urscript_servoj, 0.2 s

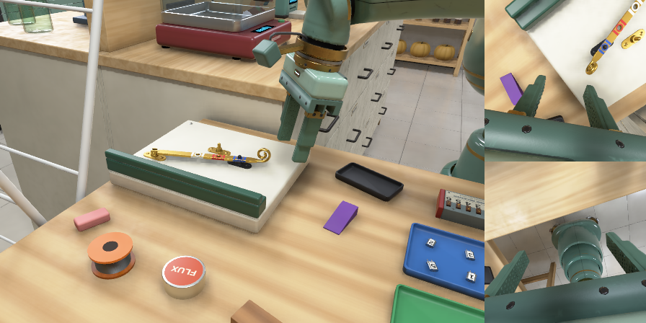R joints 113 6 -109 96 -97 86 -121, 411 22 261, 0 0 -100, 0 -100 0, 110. L joints -30 67 19 110 84 -87 85, 323 521 88, 15 9 -98, 72 -69 5, 55. Torso joints 381. Camera 123 1000 350, 45 -74 -50, -85 -53 2
servoj([1.9802, 0.1134, -1.9054, 1.6730, -1.7003, 1.4931, -2.1183]) # right
rq_move(0) # right
servoj([-0.5208, 1.1723, 0.3315, 1.9223, 1.4684, -1.5139, 1.4874]) # left
rq_move(128) # left
set_torso([0.381])

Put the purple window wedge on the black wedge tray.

servoj([1.9804, 0.1130, -1.9055, 1.6735, -1.7008, 1.4930, -2.1174]) # right
servoj([-0.6112, 1.1350, 0.4232, 1.9444, 1.5022, -1.5596, 1.6116]) # left
